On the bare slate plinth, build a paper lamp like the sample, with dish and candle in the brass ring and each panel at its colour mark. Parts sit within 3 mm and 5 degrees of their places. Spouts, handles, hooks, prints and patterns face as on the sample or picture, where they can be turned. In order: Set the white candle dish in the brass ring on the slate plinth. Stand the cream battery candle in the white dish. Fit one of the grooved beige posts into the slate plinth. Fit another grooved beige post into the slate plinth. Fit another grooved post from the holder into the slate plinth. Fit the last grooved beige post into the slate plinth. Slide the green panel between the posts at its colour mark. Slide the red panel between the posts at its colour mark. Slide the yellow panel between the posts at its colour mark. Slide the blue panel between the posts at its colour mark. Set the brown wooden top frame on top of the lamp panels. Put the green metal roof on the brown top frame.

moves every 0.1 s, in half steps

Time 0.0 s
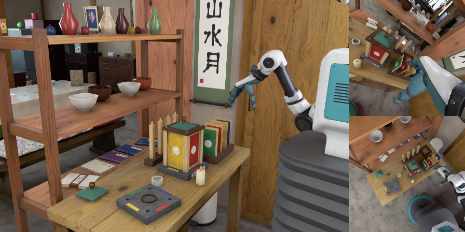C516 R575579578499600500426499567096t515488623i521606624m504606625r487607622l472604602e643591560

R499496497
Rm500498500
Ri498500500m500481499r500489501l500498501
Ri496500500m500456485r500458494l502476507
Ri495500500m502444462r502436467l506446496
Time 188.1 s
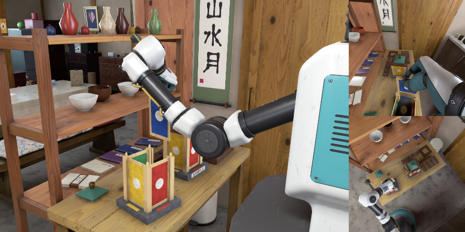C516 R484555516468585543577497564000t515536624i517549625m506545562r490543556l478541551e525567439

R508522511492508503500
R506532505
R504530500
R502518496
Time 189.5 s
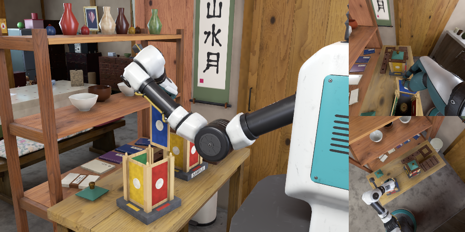C516 R485564518468586540579501561000t515536624i517549625m506545562r490543556l478541551e527569440

R500522496
R502516496
R502506496
hold
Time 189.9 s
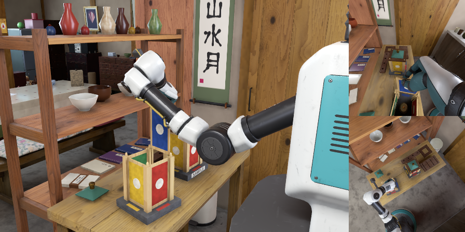C516 R485567518468586540579501561000t515536624i517549625m506545562r490543556l478541551e529572439

hold
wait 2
R499498497
R499502497
R500506496
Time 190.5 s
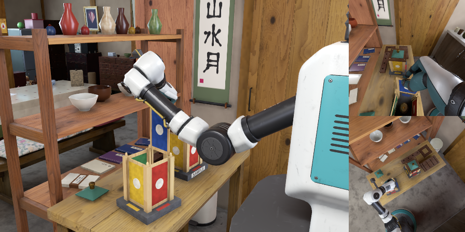C516 R485568518468586540579501561000t515536624i517549625m506545562r490543556l478541551e529572439

hold
hold
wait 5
R502498496
hold
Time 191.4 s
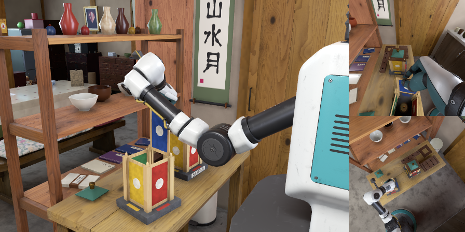C516 R485569518468586540579501561000t515536624i517549625m506545562r490543556l478541551e529572439

hold
Rt503513496i501491497
hold
hold
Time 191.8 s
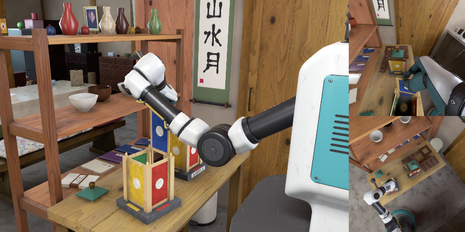C516 R485569518468586540579501561000t515536624i517549625m506545562r490543556l478541551e529572439

R502510496
R502528496
R500550496
R499562497
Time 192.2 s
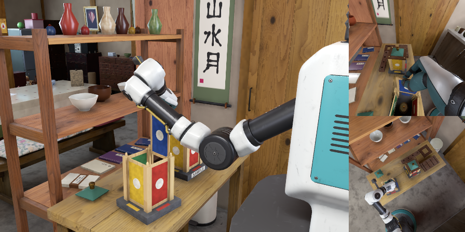C516 R485574518468586540579501561000t516536624i517549625m506545562r490543556l478541551e531575438

R500572496
R500574496
R500576496
R499576497
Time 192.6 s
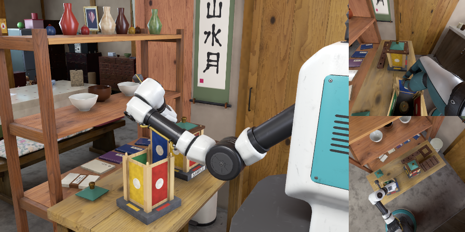C516 R485589518468586540579501561000t515536624i517549625m506545562r490543556l478541551e535581435

R499576497
R499576497
R502568496
R502554496
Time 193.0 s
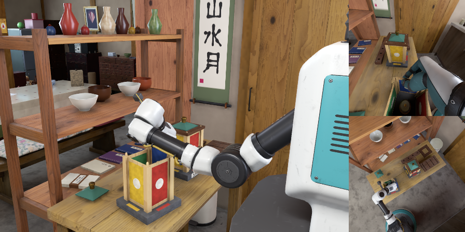C516 R485605518468586540579501561000t516536624i517549625m506545562r490543556l478541551e538585433

R502536496
R500522496
hold
hold
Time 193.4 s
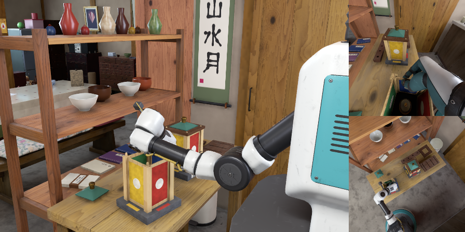C516 R485611518468586540579501561000t516536624i517549625m506545562r490543556l478541551e539586432

hold
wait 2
Rt502507498i501495498
Rt500499500i500501500
R501494498t500498500i500502501
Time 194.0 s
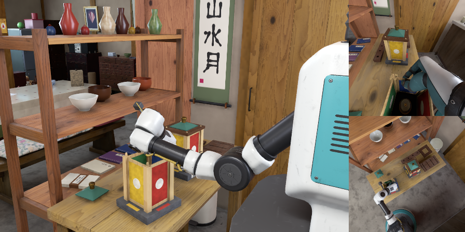C516 R485611518468586540579501561000t515534625i517549625m506545562r490543556l478541551e539586432

R501490498t500496500i499505502
R503474499t500491500i498514501m500499503r500499502l500499502
R511458501500498500500t501478499i498527499m500499507r500496503l500499504
R543460512502490501500t500470499i498533499m500498506r500499505l500499503
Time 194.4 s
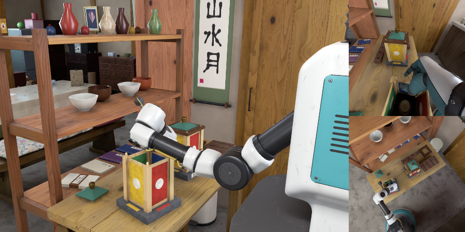C516 R486606518468586540579501562020t516520625i515567626m507544567r490541558l478540554e539586432

R579480524504482502500t500476500i499527500m500500507r500499503l501499505
R608504534504474502500t499489500i500517500m500500506r500500507l501499504
R613516536503472504500r500499505l501499504
R613524536503472504500r500500504l500500502
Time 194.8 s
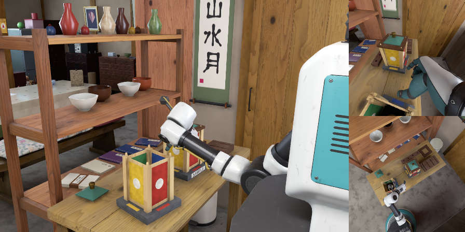C516 R505607525460584535567501574048t515503624i515590625m507543574r490540565l479539559e559595437

R610526534505472504500r500500502l500500501
R610528534505472503500l500500501
R610530534504472502500
R610532534503472504500
